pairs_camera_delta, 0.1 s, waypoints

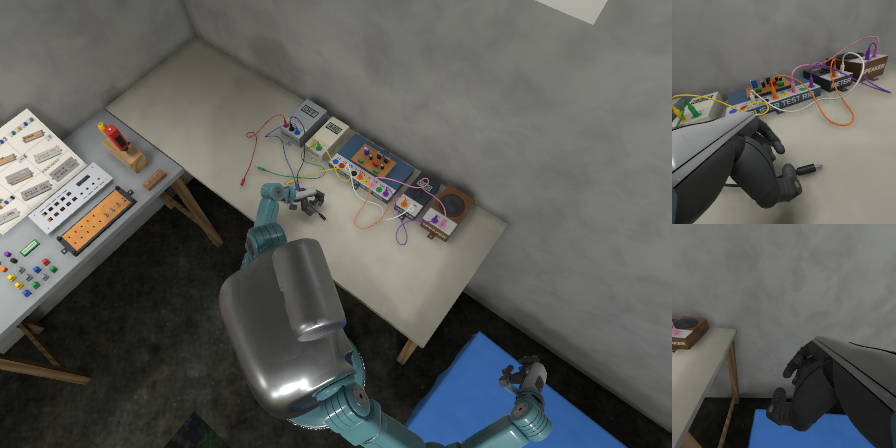R 498 392 1199, -21 -2 98, 88 -44 18, 9, tips 17 30 107, 18 64 108, 6 43 74. L -71 -58 1688, 42 66 63, -62 71 -33, 10, tips 18 -29 107, 18 -65 108, 6 -43 74. Base. Camera 1527, -3 -44 -90

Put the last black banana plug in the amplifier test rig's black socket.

R: position x=+0 y=+0 z=+0 thumb thumb_x=+0 thumb_y=+0 thumb_z=+0 index index_x=+0 index_y=+1 index_z=+0 middle middle_x=+0 middle_y=+0 middle_z=+0 | L: position x=+6 y=+12 z=+9 rotation rx=+0.0 ry=-0.2 rz=-0.3 grip=-1 thumb thumb_x=+0 thumb_y=+0 thumb_z=+0 index index_x=+0 index_y=+0 index_z=+0 middle middle_x=+0 middle_y=+0 middle_z=+0 | base forward=+0 left=+0 turn_left=+0.0
